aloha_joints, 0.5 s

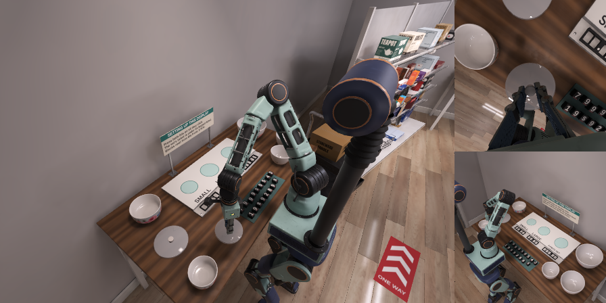R joints -163 -37 -101 136 -51 49 48, 240 245 123, 0 0 -100, 76 -65 0, 23. Torso joints 378. Base. Camera -58 672 944, 46 -63 -62, -81 -59 1
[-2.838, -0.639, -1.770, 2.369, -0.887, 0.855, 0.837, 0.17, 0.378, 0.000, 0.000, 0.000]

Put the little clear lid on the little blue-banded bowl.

[-2.860, -0.648, -1.799, 2.373, -0.909, 0.841, 0.853, 0.10, 0.406, 0.000, 0.000, 0.000]
